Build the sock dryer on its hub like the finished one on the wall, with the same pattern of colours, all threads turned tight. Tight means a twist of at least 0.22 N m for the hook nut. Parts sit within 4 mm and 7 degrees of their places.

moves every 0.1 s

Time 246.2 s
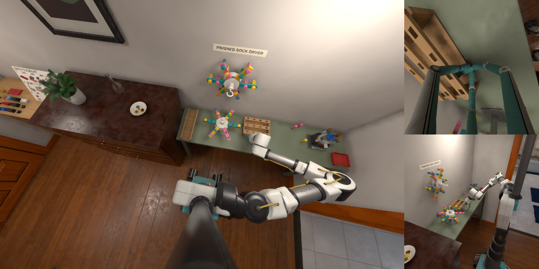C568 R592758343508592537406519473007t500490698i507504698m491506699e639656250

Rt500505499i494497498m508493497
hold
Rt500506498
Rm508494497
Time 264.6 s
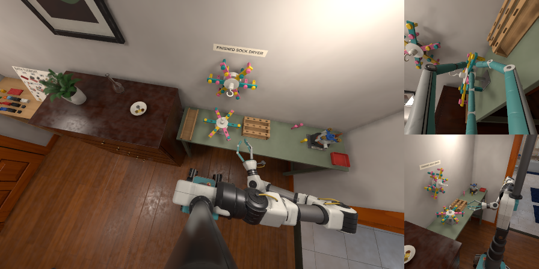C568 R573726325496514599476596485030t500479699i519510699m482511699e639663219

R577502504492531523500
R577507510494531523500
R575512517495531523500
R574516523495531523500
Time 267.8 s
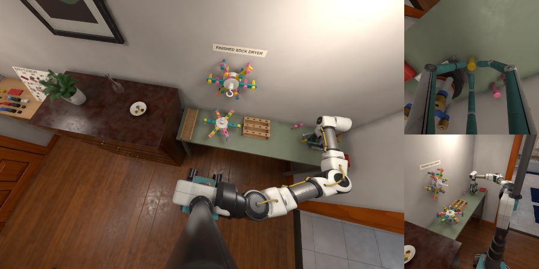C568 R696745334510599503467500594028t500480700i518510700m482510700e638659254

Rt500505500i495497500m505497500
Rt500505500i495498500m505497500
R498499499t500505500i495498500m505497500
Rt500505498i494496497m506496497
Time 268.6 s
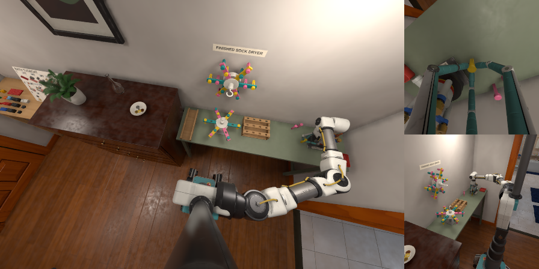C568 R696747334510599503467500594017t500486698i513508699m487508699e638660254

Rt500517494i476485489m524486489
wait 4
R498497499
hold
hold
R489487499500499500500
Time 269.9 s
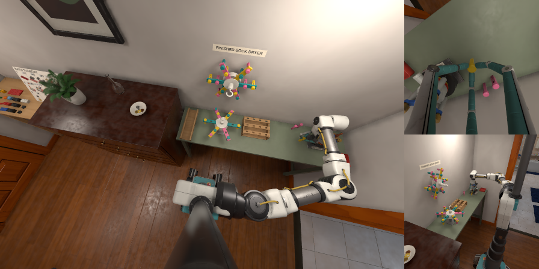C568 R685738335510599504462500592017t500486698i513508699m487508699e639657247

R426461503500489501500e503490480
R424462503499489501500e502489487
R422465504499489501500
R420470504499490502500
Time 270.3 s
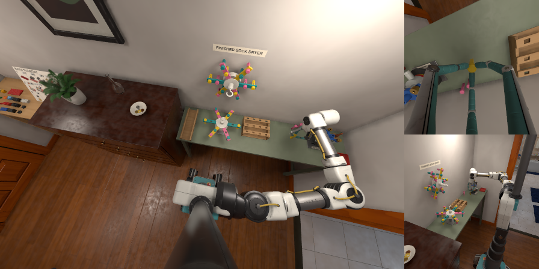C568 R661726336509599505451500587017t500486698i514508699m488508699e640654241

R419474505499490502500
R417479504500490502500
R416484505500490501500
R416488504500491501500e498496517
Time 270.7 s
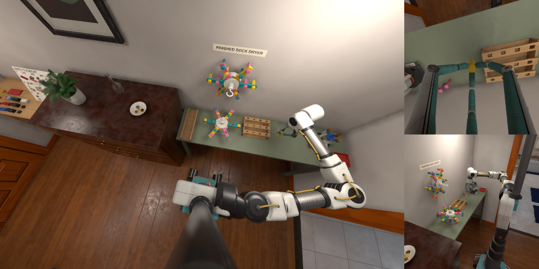C568 R633719338508600506441500581017t500486698i514508699m488508699e640652243

R416490505500492501500
R416491504499492501500
R415492504499491501500
R416492504500491501500
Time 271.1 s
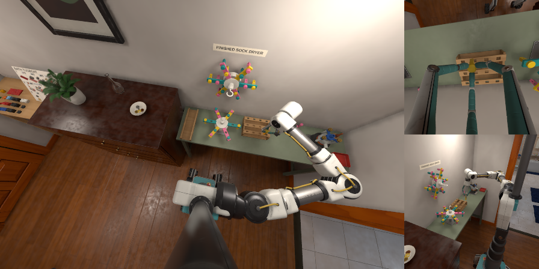C568 R609716340507600506434500575017t500486698i514508699m488508699e638651253

R416492504500491501500e488497542
R416492504500492502500e484495546
R415492504500492501500e481494549
R415493505500490501500e477496552
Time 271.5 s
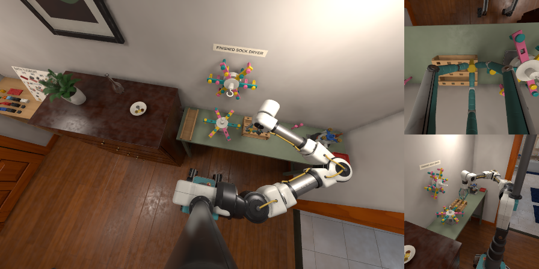C568 R578714343505600507426499568017t500486698i514508699m488508699e634650269

R416493504500488501500i476486489m523486490e473496553
R420495504500483501500e470497551
R427497503501479502500e470497544
R444504502501479501500i475485489
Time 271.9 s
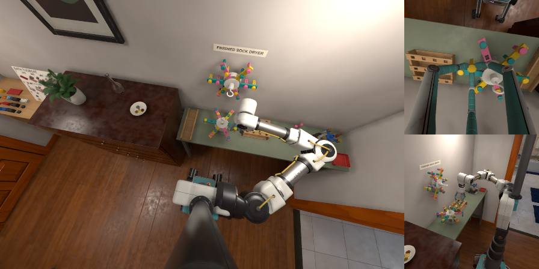C568 R551712345504600508415499553017t500486698i513508699m488508699e624648288

R462511500501484501500
R481511500
hold
R497501499500499501500
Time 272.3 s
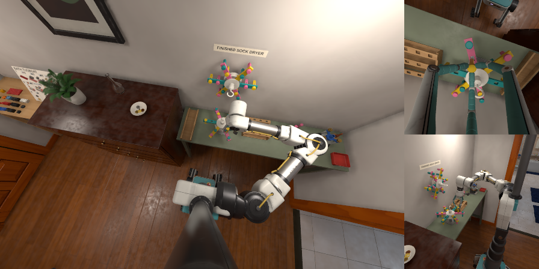C568 R542716345502600509409498541017t500486698i513508699m488508699e620650294

hold
hold
hold
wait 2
R499500500
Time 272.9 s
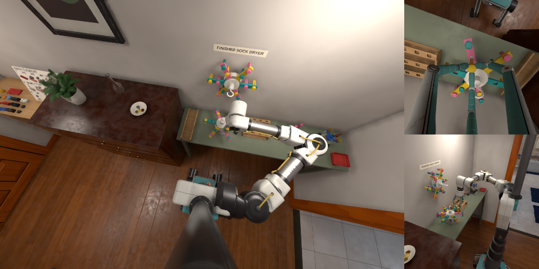C568 R542716345501600509409497541017t500486698i513508699m488508699e620650293

hold
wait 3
R499499498
R499500498499501500500
R499501498
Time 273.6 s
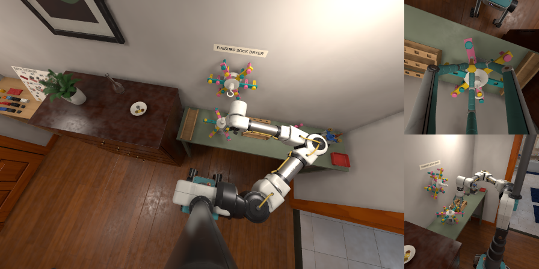C568 R542716345501600508409497541017t500486698i513508699m488508699e620650293

R499502499t500516494i476484488
R499502499
R499503499
R499504499
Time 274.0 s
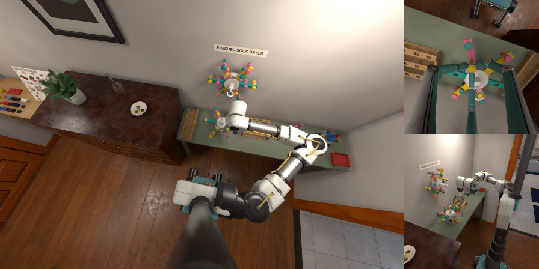C568 R542717345501600508409498542017t500485698i513507699m488507699e620651294

R499505499
hold
hold
R498500499
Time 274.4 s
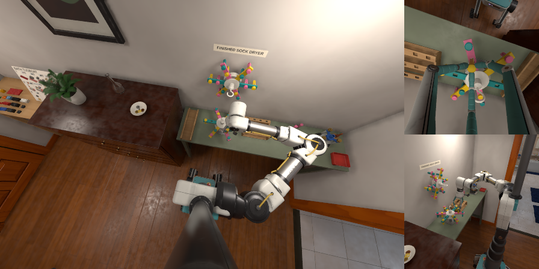C568 R542719345501600508409498542017t500485699i513507699m488507699e620652293

hold
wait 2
R499507499
R499515499
R499524499
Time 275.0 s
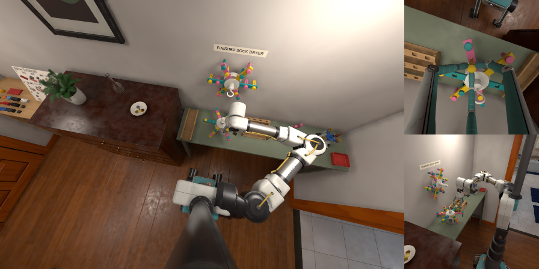C568 R542720345501600508409498542017t500485698i513507699m488507699e620653294

R499529499
R499528499
R499524499
R499516499
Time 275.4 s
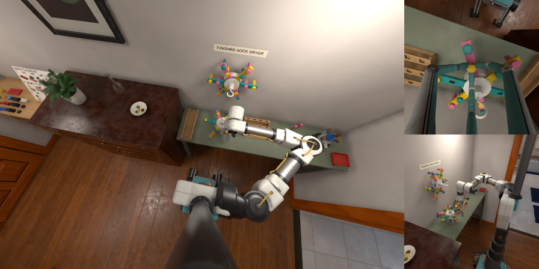C568 R542729345501600508409498542017t500485698i513507698m487507699e620658293

hold
hold
hold
R499502499t500508498i488492496m512493496
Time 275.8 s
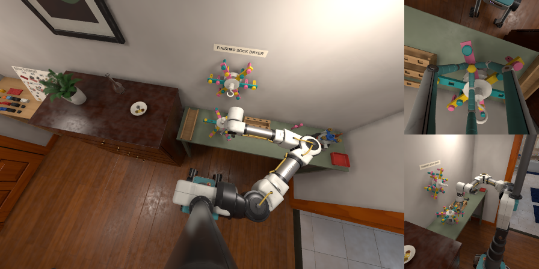C568 R542730345501600508409498542017t500485698i513507699m488507699e620659294

R499501499t500500501i500500501m500500501
Rt500499500i501500500m499500500
Rt500498500i501500500m499500500
Rt500497500i501500499m499500499
Rt500496500i502501499m498501499
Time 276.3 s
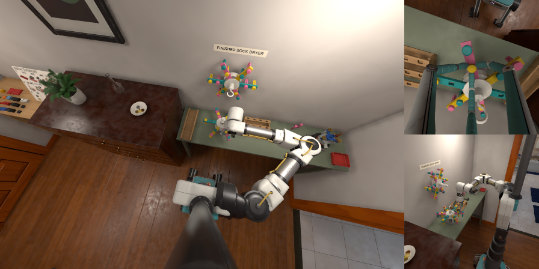C568 R542730345501600508409498542022t500484698i516509699m485509699e620658294

Rt500495500i503502499m497502499
Rt500494501i502501500m498501500
R503495499t500493502i502501501m496502501
R509484500t500491503i502501501
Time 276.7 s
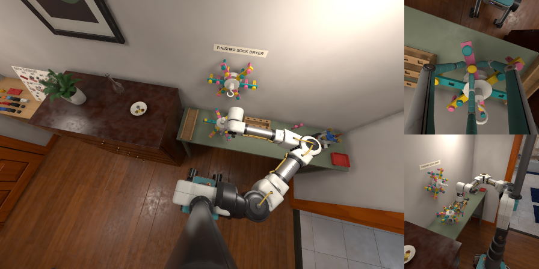C568 R542730345501600507409498542031t500477699i519511699m481511699e620658293

R526479503500497499500t500497501
R547483506500494499500t500501500i501501500
R566492508500491499500e530493456
R578497510500490499500e532495449
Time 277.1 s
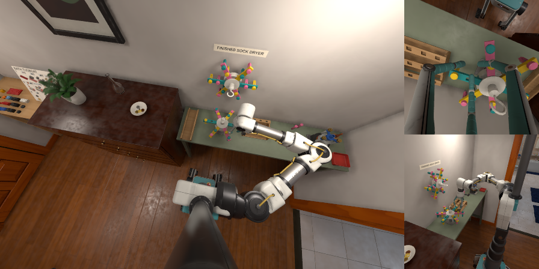C568 R559725347501600508406498535034t500476699i520512699m480511699e626656285

R582498510500490499500e528496450
R582499510500489498500e524498453
R582500510501489498500e519499458
R582500510501489498500e515500463
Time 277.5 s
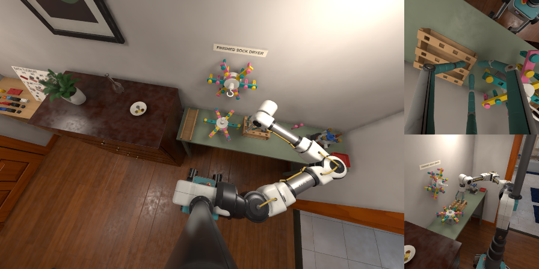C568 R586725350501600508403499523034t500476699i520512699m480511699e634654269

R583501510501489498500e512500467
R583501510501489498500e509500473
R583502510500489497500e506499481
R582502511500489497500
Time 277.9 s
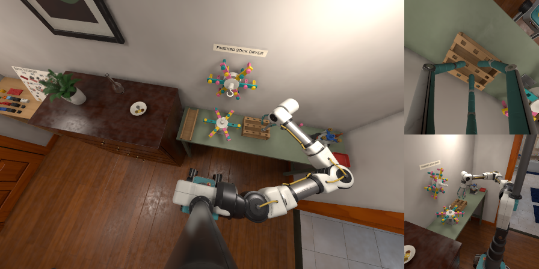C568 R614726354502600508401501511034t500476699i520512699m480511699e637654260

R582503511501489497500
R582504511501489498500
R583506510501490498500
R583506510501490498500
